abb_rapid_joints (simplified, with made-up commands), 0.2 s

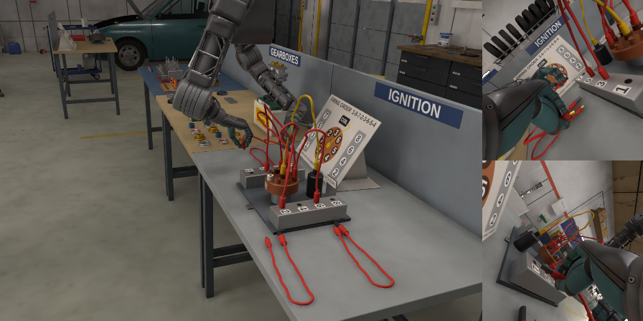R joints -17 31 -112 79 -125 -57 96, -178 24 918, 44 53 -73, 0 81 59, 10, tips 17 35 124, 21 61 125, 4 60 125, -13 56 122. L joints 25 22 -101 102 -105 73 78, -8 6 919, -26 -11 -96, 97 -2 -26, 10, tips 15 -36 124, 21 -61 125, 4 -61 125, -12 -56 122. Torso joints 603. Base. Camera 101 1534 1500, -6 -92 -39, -100 6 2
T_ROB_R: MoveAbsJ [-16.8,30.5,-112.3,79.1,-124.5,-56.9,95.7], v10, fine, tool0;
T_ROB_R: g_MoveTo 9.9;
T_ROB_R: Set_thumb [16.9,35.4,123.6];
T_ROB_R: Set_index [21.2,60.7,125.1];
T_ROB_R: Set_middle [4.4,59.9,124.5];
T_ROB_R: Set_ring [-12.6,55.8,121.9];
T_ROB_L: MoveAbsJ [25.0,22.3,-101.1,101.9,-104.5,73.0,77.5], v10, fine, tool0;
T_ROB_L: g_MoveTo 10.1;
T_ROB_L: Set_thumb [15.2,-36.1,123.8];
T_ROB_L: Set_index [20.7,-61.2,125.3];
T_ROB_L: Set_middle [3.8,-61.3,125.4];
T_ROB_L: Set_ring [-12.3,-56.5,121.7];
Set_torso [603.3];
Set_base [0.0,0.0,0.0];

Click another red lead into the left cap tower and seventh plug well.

T_ROB_R: MoveAbsJ [-13.4,30.3,-114.6,79.7,-129.5,-55.3,92.5], v80, fine, tool0;
T_ROB_R: g_MoveTo 0.0;
T_ROB_R: Set_thumb [16.7,48.6,119.2];
T_ROB_R: Set_index [20.7,51.4,121.9];
T_ROB_R: Set_middle [3.8,57.6,123.0];
T_ROB_R: Set_ring [-12.6,55.6,121.8];
T_ROB_L: MoveAbsJ [25.6,25.1,-100.2,101.9,-99.5,74.0,68.0], v80, fine, tool0;
T_ROB_L: g_MoveTo 0.0;
T_ROB_L: Set_thumb [17.2,-56.5,115.9];
T_ROB_L: Set_index [20.2,-48.0,120.4];
T_ROB_L: Set_middle [4.1,-54.4,122.8];
T_ROB_L: Set_ring [-12.2,-56.3,121.3];
